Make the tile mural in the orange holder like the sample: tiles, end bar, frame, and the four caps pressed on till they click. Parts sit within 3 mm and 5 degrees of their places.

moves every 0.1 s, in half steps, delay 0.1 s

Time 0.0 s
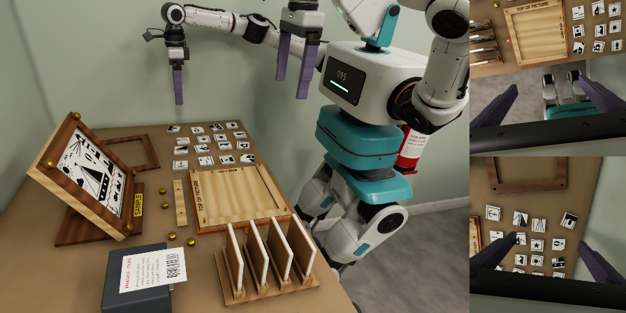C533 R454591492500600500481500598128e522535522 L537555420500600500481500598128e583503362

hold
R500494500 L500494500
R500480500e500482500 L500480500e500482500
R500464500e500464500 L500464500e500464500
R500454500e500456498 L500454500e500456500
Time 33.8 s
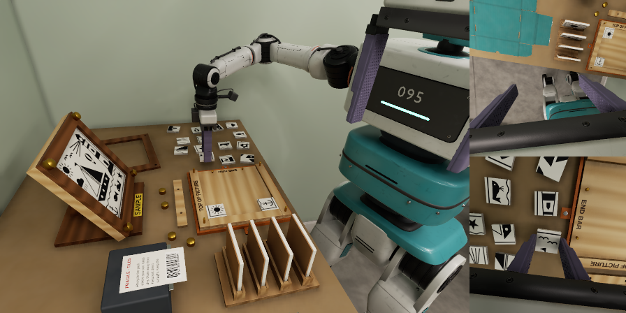C533 R483624444500600499514499401047e530549503 L552542327500600500451500587128e614489287

R513476412496536499500e457518461
R514490408495534497500e453522454
R515498405495534497500
R513500406495536497500
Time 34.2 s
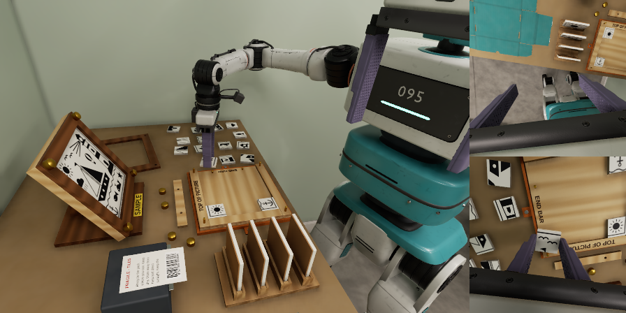C533 R486618426501600496487496401047e521554494 L552542327500600500451500587128e614489287

R513502406495536497500
R514506408495536497500
R512514425497536497500
R509520444497540497500
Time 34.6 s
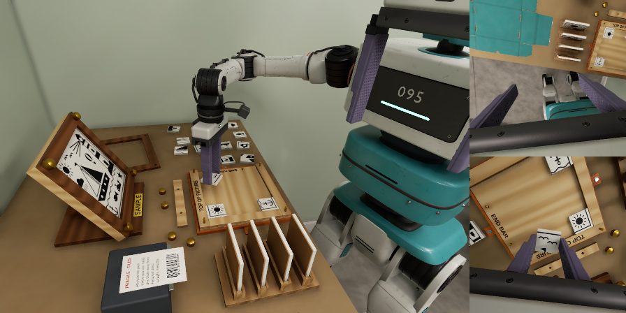C533 R489619405502600493461494408047e511559481 L552542327500600500451500587128e614489287

R505514470497564495500
R502506491500590492500
R500500500501600489500
R500500500501602489500e500498500
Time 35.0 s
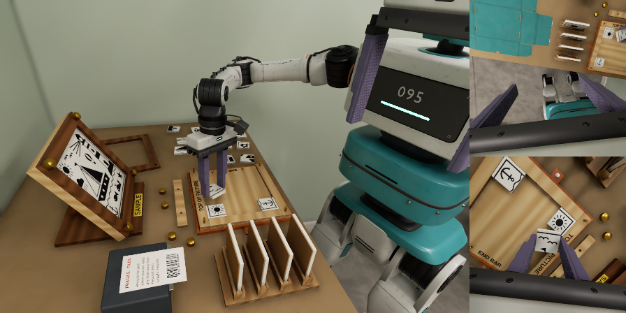C533 R490621397502600491423496437047e509563475 L552542327500600500451500587128e614489287

R500500500502604491500
R500500500504604491500
R502500501503602489500
R500498500501602489500
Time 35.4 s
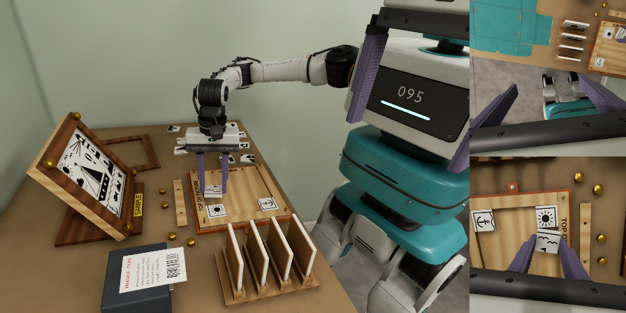C533 R490622397502600491401503510047e509563475 L552542327500600500451500587128e614489287

R500500500502604491500
R500500500504604491500
R500500500502604491500e500500500
R500500500502596491500
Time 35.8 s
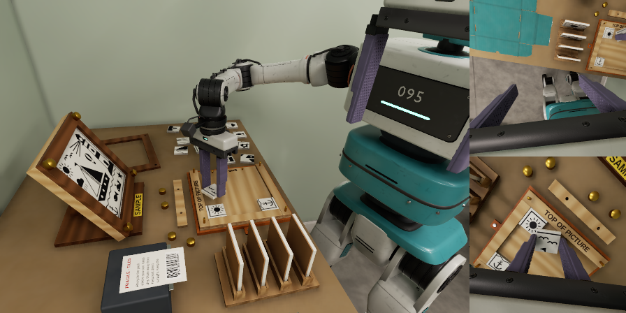C533 R490621397502600491437508577047e509565475 L552542327500600500451500587128e614489287

R500500500500560494500
hold
hold
R500500500500500500500
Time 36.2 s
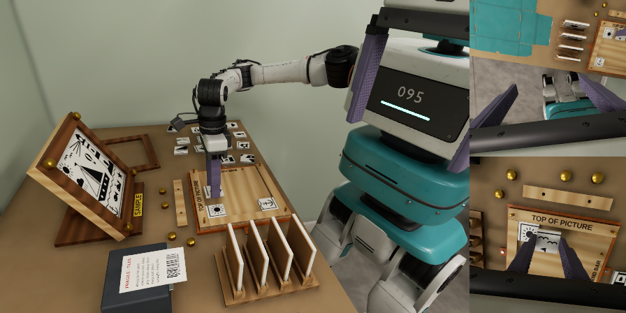C533 R490622397503600491478510597047e509565475 L552542327500600500451500587128e614489287

hold
R500502500500500500504
R500514500
R500528500
R500530500500502500500
R500522500
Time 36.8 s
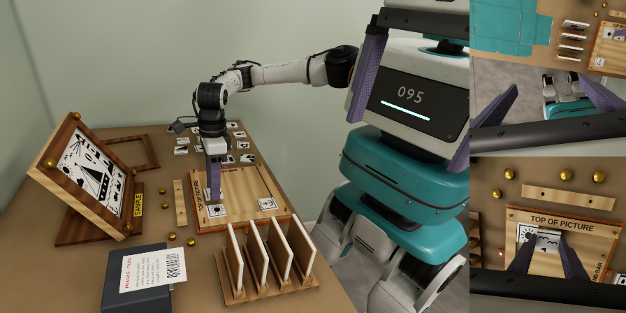C533 R490625397503600491478510597047e510566475 L552542327500600500451500587128e614489287

R498514499
R496508499
R496502499
R498500500500500500510
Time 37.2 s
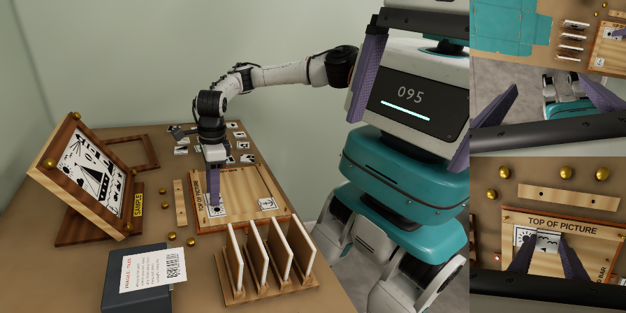C533 R489628397502600491479510597047e510567475 L552542327500600500451500587128e614489287

R498500500500500500506
hold
hold
hold
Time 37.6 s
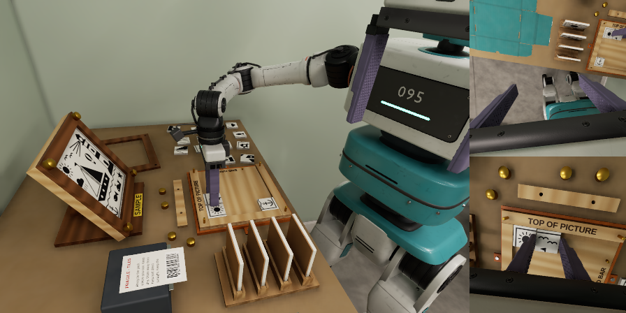C533 R489628397503600491479510597053e510567475 L552542327500600500451500587128e614489287

hold
R500498498
R500500494
R501500489
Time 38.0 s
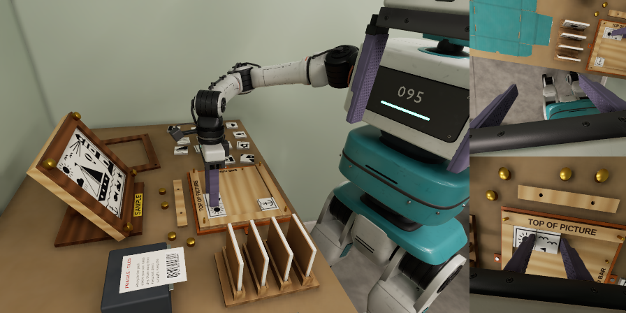C533 R489628397503600491479510597053e510567475 L552542327500600500451500587128e614489287

hold
hold
hold
R500484502
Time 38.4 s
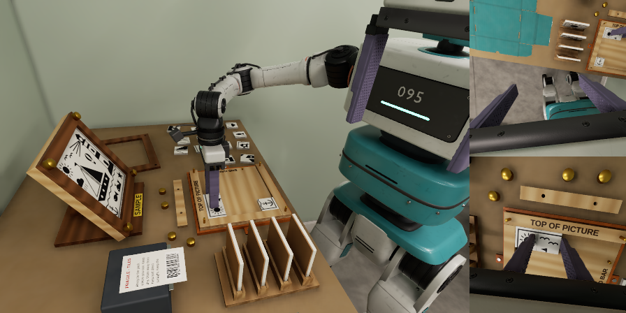C533 R489628396503600491479510597053e509568474 L552542327500600500451500587128e614489287

R502468508500502500506
R505464536504514499500
R508470566506528499500
R510482588508534498500
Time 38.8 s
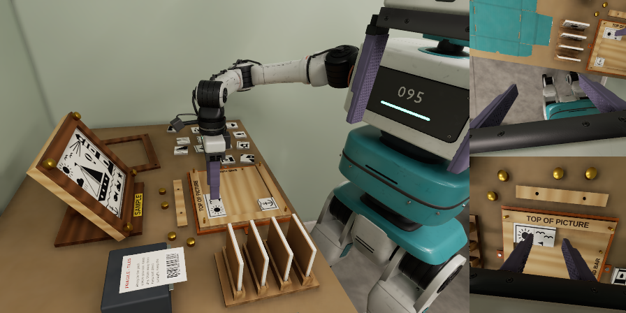C533 R490622401502600492486508599059e510565476 L552542327500600500451500587128e614489287

R512494598508536500500
R513500602508536500500
R513500602508536500500
R513500602508534500500
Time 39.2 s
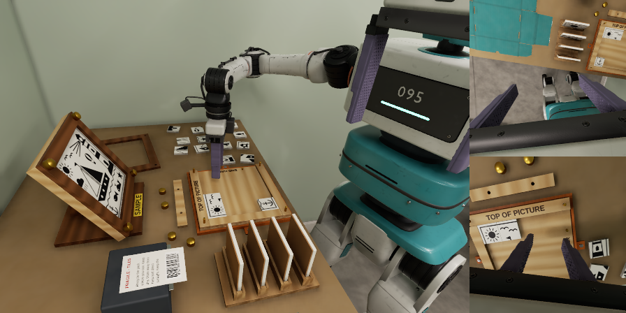C533 R492621423501600497514503599059e519558492 L552542327500600500451500587128e614489287

R513500600508534500500
R513500600508536500500
R513500602509536502500
R513500602509534502500
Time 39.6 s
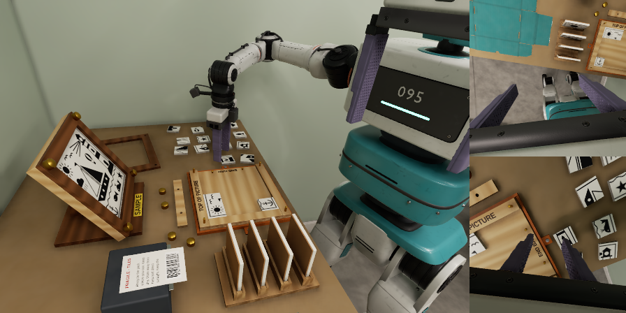C533 R495621445500600503540497592059e533547505 L552542327500600500451500587128e614489287

R513500602507534502500e567448528
R511500602507536504500
R511498600507536504500
R513498602507534504500
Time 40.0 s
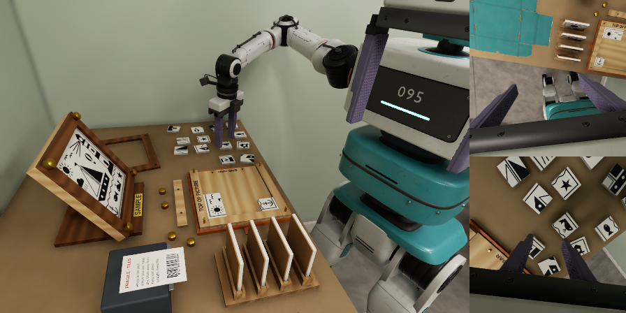C533 R498621467499600509563494577059e548535512 L552542327500600500451500587128e614489287

R513500602507534504500
R513500602508534506500
R513500600508534506500e548474502
R513500600508536506500e544480501
